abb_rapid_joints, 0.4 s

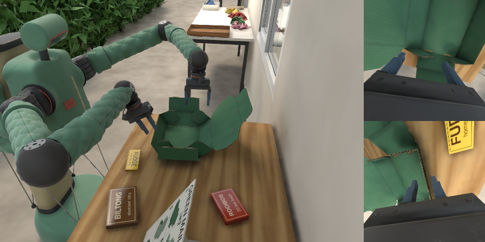R joints 107 48 -97 141 -107 84 -1, 569 -114 95, 47 4 -88, -88 -9 -47, 36. L joints 111 39 -102 105 109 -77 -21, 750 88 137, 2 -17 -98, -99 -10 0, 94. Torso joints 462. Base. Camera 868 -1055 753, -14 83 -53, 99 17 0
T_ROB_R: MoveAbsJ [107.4,48.1,-97.5,141.3,-106.9,83.6,-0.7], vmax, fine, tool0;
T_ROB_R: g_MoveTo 35.7;
T_ROB_L: MoveAbsJ [111.2,39.3,-102.4,105.3,109.2,-77.5,-20.6], vmax, fine, tool0;
T_ROB_L: g_MoveTo 94.4;
Set_torso [462.2];
Set_base [0.0,0.0,0.0];

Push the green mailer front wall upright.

T_ROB_R: MoveAbsJ [104.5,47.7,-100.6,140.4,-113.3,81.8,0.0], vmax, fine, tool0;
T_ROB_R: g_MoveTo 0.2;
